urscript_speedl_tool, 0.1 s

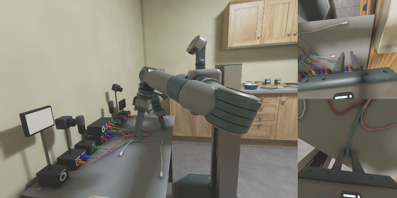R 97 485 1127, 26 96 10, -34 0 94, 28. L -69 278 618, -27 96 4, -16 0 -99, 23. Base. Camera 1301, -1 20 98, 100 6 0

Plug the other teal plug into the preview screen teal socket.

speedl(in_tool([0.001, -0.005, -0.005, 0.08, 0.01, -0.02]), a=5) # right
rq_move(254) # right
speedl(in_tool([0.000, 0.000, 0.000, 0.00, 0.00, 0.00]), a=5) # left
rq_move(208) # left
set_base([0.000, 0.000, 0.00])
